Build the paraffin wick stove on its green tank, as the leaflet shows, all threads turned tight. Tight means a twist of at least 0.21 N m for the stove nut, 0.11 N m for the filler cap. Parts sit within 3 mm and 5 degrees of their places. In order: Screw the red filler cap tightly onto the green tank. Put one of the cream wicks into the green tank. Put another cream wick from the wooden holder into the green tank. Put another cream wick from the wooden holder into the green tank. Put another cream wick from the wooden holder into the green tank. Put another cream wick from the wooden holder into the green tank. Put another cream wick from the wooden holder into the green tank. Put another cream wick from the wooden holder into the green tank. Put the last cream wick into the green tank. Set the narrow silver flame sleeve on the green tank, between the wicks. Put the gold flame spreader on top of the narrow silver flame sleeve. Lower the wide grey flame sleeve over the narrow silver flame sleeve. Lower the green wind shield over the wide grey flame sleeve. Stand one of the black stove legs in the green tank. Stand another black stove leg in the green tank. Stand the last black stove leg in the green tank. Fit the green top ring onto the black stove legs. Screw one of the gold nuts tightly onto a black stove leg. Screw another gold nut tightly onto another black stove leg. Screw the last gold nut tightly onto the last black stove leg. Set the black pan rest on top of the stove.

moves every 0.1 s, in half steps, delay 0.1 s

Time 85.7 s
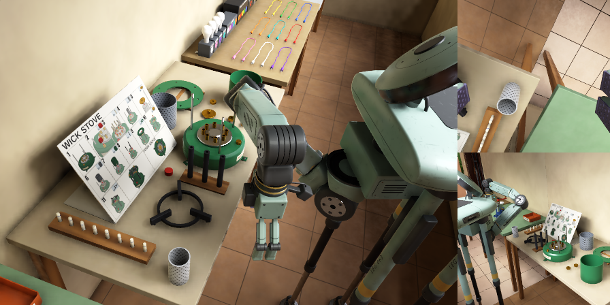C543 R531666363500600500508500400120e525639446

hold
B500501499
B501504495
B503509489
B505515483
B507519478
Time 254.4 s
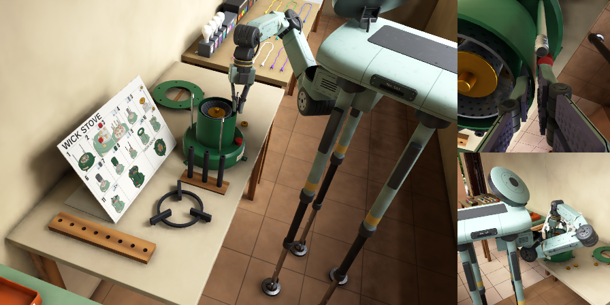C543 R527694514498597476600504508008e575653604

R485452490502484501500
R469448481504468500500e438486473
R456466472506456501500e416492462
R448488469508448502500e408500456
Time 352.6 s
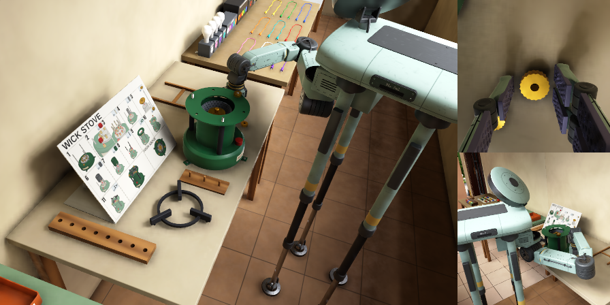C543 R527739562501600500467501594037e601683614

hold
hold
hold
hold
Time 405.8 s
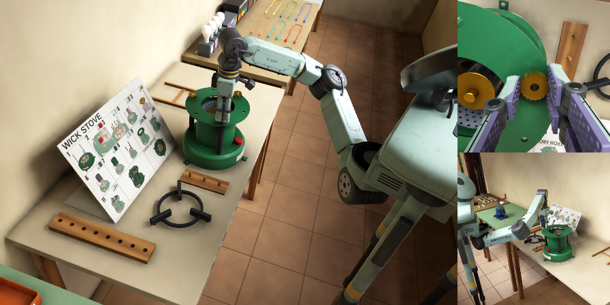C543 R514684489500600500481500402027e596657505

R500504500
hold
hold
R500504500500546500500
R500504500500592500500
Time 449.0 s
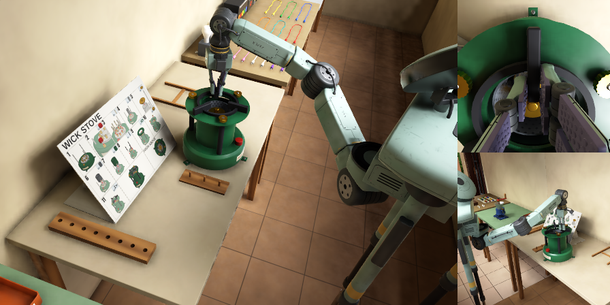C543 R507684525500600500598500519012e588654502

hold
hold
hold
R500486500
R504470497500500500539
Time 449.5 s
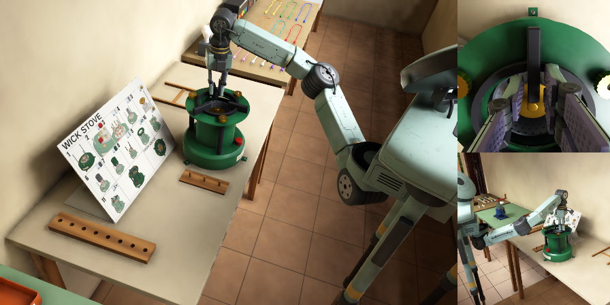C543 R507684525500600500598500519021e588654502

R515450483
R530444465
R547452447
R561466432
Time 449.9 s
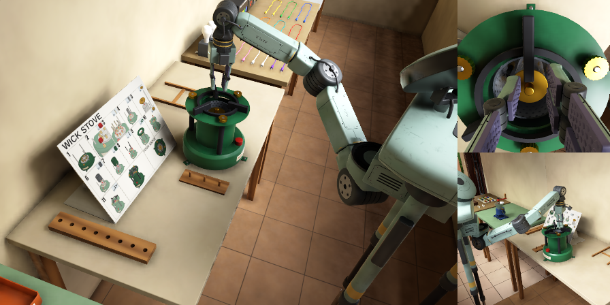C543 R510675521500600500598500519031e590649500

R567476424e571492509
R570478423
R569480424
R567478424
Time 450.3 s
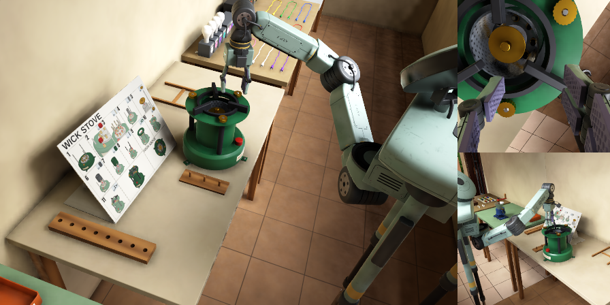C543 R524669505500600501598500519060e608646502

R568478422
R569478420
R567480424
R562480430
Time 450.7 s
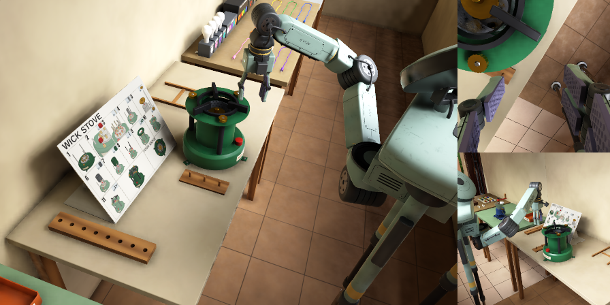C543 R536665491500600501598500519060e617644501

R546484449e528494493
R530490465
R514496485
hold
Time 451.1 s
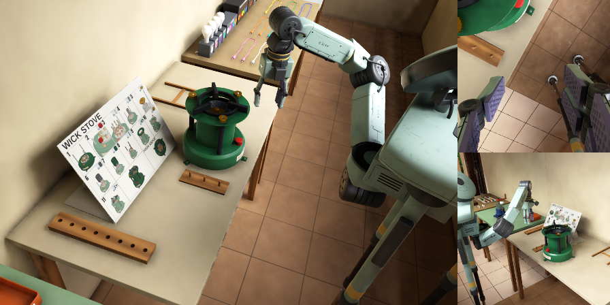C543 R546662480500600501598500519060e624642499

R500500500
hold
hold
hold
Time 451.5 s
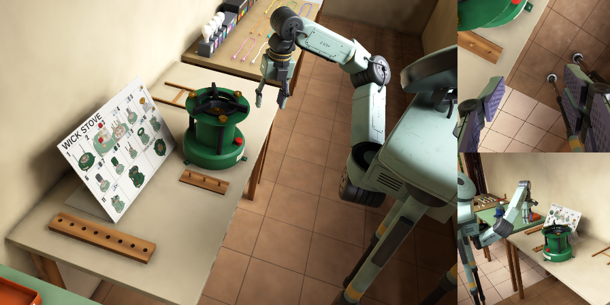C543 R547662479500600500598500519060e625642499

hold
hold
hold
hold
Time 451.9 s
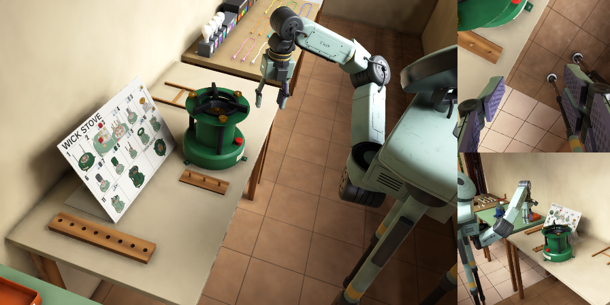C543 R547662479500600500598500519060e625642499

hold
hold
hold
hold
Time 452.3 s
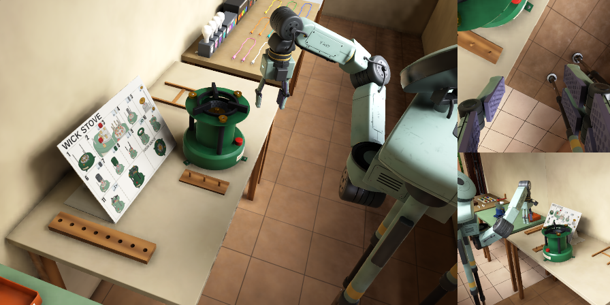C543 R547662479500600500598500519060e625642499

done
